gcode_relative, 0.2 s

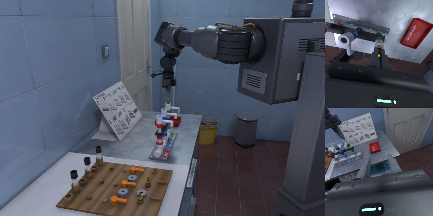R 605 -215 294, 66 67 -35, 71 -70 0, 48. L 654 241 251, 0 0 -100, 82 -57 0, 6. Camera -646 788 682, 88 -35 -33, -37 -93 -1

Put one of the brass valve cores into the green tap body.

T2 G91 G1 X-0.1 Y0.1 Z-4.5 A0.0 B0.0 C0.0 S0.3
